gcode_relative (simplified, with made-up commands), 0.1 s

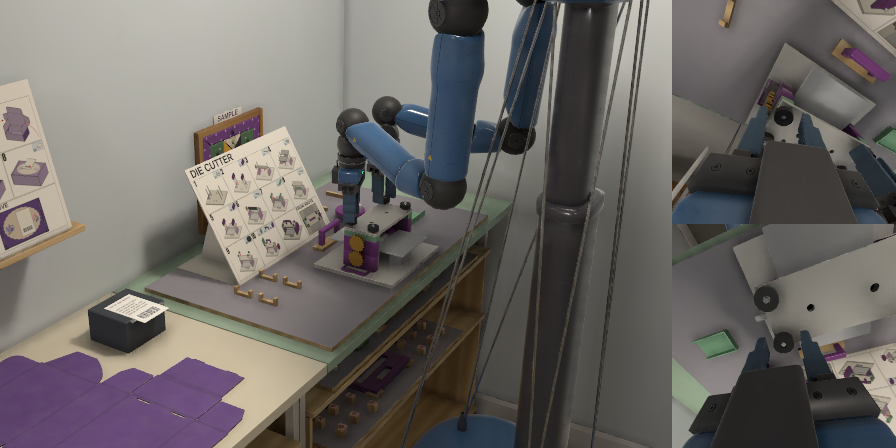R 381 -81 152, 0 0 -100, 13 99 0, 45. L 380 89 162, 0 0 -100, 34 -94 0, 45. Base. Camera -625 1845 1001, 47 -79 -39, -86 -52 1

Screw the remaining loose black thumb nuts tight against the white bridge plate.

T1 G91 G1 X0.0 Y-0.2 Z-1.0 A-0.1 B0.2 C0.0 S4.9
T2 G91 G1 X0.1 Y-0.3 Z-4.4 A-0.1 B0.0 C9.2 S4.6
